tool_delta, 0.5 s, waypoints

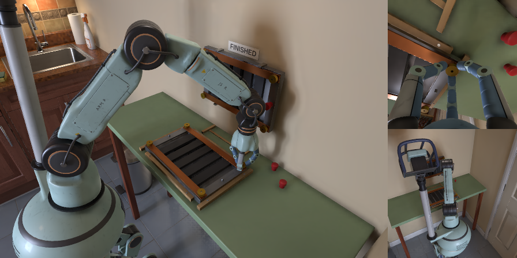R 166 630 640, 0 100 0, 62 0 -79, 24, tips 0 -20 147, 16 9 147, -19 9 146. Base. Camera 677, -1 59 80, 100 2 0

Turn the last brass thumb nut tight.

R500500501500500373505t500498500i502501500m499501500 B500500500
